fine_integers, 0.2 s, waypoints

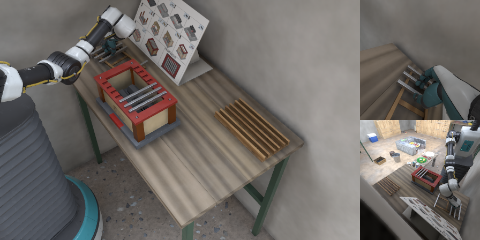R 621 16 47, 2 10 -99, 11 99 10, 19, tips 15 30 125, 23 64 125, 7 64 126, -10 40 66, -21 39 59. Base. Camera -196 -1030 1071, 51 41 -76, 62 -78 0
62060,1635,4732,1706,31214,1611,1905,1483,2976,12456,2349,6376,12505,663,6385,12583,-985,4040,6592,-2102,3884,5938,0,0,0

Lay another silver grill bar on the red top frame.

62096,1739,4362,1711,31215,1618,1879,1477,2945,12459,2347,6341,12503,661,6390,12580,-988,4039,6594,-2141,3920,5864,-18,-17,-1
